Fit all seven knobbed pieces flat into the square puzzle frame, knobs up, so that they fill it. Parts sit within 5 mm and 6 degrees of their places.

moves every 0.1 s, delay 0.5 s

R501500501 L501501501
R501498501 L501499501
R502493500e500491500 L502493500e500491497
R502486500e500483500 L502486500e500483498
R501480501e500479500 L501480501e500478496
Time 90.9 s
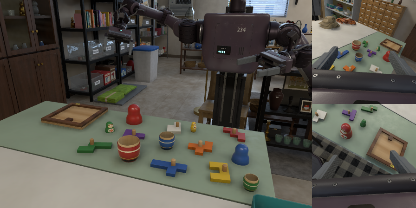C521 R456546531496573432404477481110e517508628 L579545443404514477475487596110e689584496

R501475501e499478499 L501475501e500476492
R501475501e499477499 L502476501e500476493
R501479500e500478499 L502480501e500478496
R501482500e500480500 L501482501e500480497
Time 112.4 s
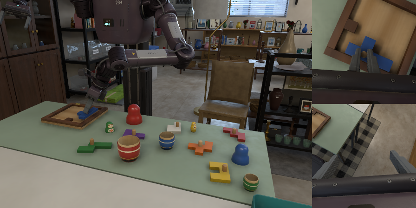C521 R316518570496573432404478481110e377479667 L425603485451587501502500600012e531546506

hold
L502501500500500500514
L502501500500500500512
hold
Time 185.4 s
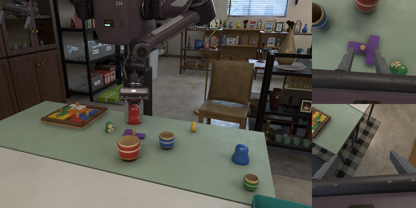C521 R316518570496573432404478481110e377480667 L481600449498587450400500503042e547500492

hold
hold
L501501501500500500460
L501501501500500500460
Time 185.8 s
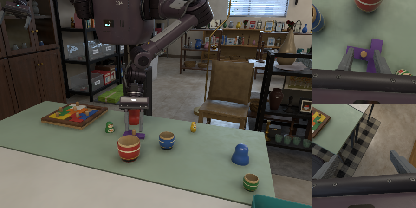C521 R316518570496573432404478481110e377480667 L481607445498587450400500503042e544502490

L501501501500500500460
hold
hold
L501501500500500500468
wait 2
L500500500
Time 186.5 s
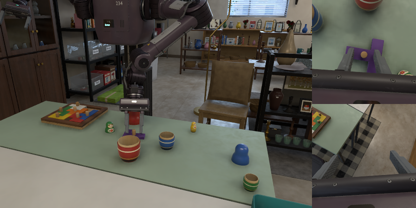C521 R316518570496573432404478481110e377480667 L481608445498587450400500503042e543503490

L500495500
L501490501
L501485501
L501481500
L501483501
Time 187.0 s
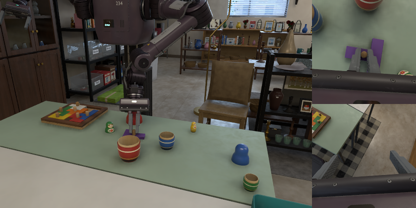C521 R316518570496573432404478481110e377480667 L481608445498587450400500503013e543503490

L501487500
L501493500
hold
hold
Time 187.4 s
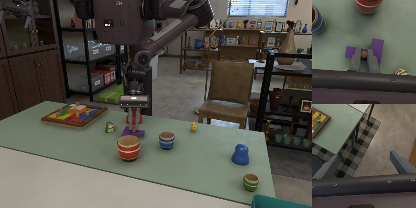C521 R316518570496573432404478481110e377480667 L481604445498587450400500503013e545501490

hold
L495493505500505500500
L489485511500510500500
L484488515500513501500
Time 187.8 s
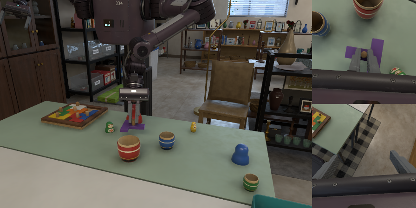C521 R316518570496573432404478481110e377480667 L481598445498587450400500503013e546499491

L481494518500517501500
L479498519500519500500e502495501
L479499520499519500500e501495500
L479498520500519501500
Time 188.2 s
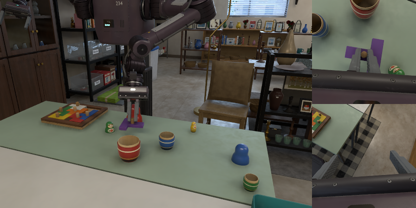C521 R316518570496573432404478481110e377480667 L478594447495587451401500511013e548498492

L479498520500519501500
L479499520500519500500
L480500521500518500500
L479499521500518501500
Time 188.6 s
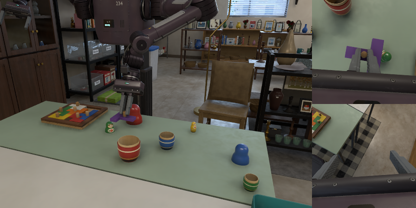C521 R316518570496573432404477481110e377480667 L470592454483587453406500534013e549497493

L479499521500519500500
L480500521500519500500
L480500521500519501500e492494494
L480500522500519501500e490494493
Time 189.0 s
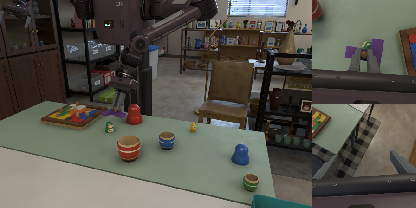C521 R316518570496573432404478481110e377481667 L460591463470587460420500559013e549496493

L480501521500519500500e489498494
L481502521501518500500e488500493
L481501521501518500500e486499492
L481501521500519500500e485498493
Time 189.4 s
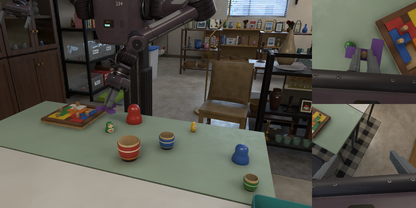C521 R316518570496573432404478481110e377481667 L451591472460587470440500580013e547496492

L481502521500519501500e484498493
L481503521500518501500e482498493
L482503522500519500500e480497493
L482503522500519500500
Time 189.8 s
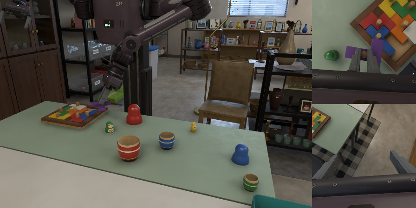C521 R316518570496573432404478481110e377481667 L442591482453587483465500594013e541495489

L482504521500518500500
L484509519500516500500
L488515515500513501500
L494519509500508501500
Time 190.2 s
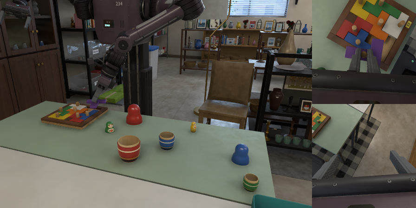C521 R316518570496573432404478481110e377481667 L433592491450587497494500600013e534495485

L499519503
L501511501
hold
L501501500
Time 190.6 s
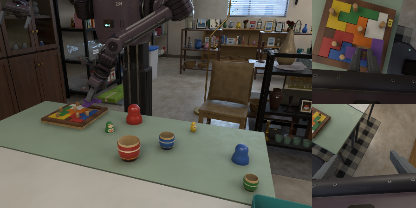C521 R316518570496573432404478481110e377481667 L424596500451587511522500597013e521497482

L501501500
hold
L501502500
L501503499
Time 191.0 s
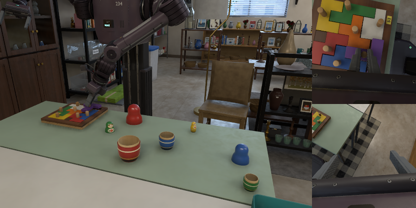C521 R316518570496573432404478481110e377481667 L423601501451586513525500597013e519500482

L501503499
L501503500
L501503501
L502503500
L502504500
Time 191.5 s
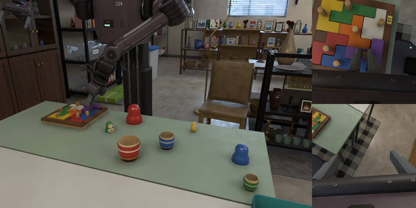C521 R316518570496573432404478481110e377481667 L423601501451586513525500597013e519500482

L501504500
hold
L501501501
hold
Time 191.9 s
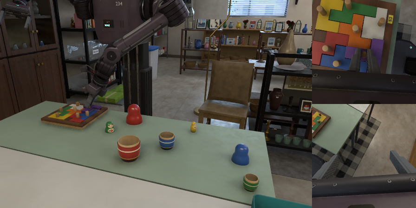C521 R316518570496573432404478481110e377481667 L423602501451586513525500597013e519501482

hold
L501503500
L501505500
L501505501
L501504501
hold
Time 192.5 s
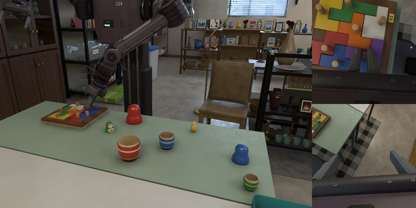C521 R316518570496573432404478481110e377481667 L423603501451586513525500597013e519502482

hold
hold
L501501500500500500514
L501501500500500500511
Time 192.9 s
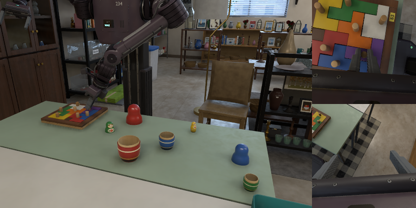C521 R316518570496573432404478481110e377481667 L423605501451586513525500597013e518503482

hold
hold
hold
L501501501
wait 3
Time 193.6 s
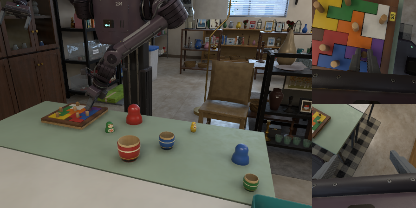C521 R316518570496573432404478481110e377481667 L423605501452587513525500597018e518503482

L501488501
L502474500500500500540
L504466499500497502540e514478501
L506463500501492504540
L508464499501489505540
L510466498501486506540
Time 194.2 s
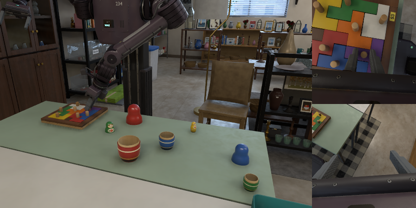C521 R316518570496573432404478481110e377481667 L423603501452587513525499597024e519502482

L510467498500485507540
L511469498500486507540
L510471498500487507527
L509473498499488506500
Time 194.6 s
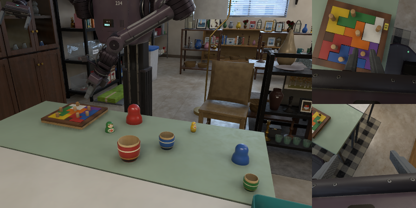C521 R316518570496573432404478481110e377480667 L425587500446584508514500599035e528494484

L507478498499490505500e516491510
L506484498499492504500
L504492500
hold
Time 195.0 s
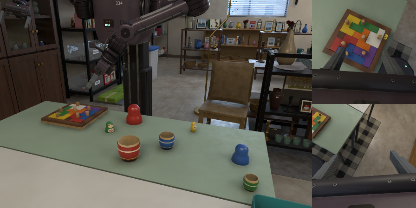C521 R316518570496573432404478481110e377480667 L429574499438579497495500600085e539492488

L501501500500500500500
hold
hold
hold
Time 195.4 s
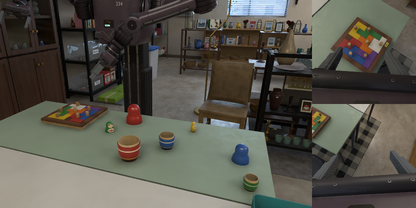C521 R316518570496573432404478481110e377481667 L432565499434574487481500598090e548490492

hold
hold
hold
hold
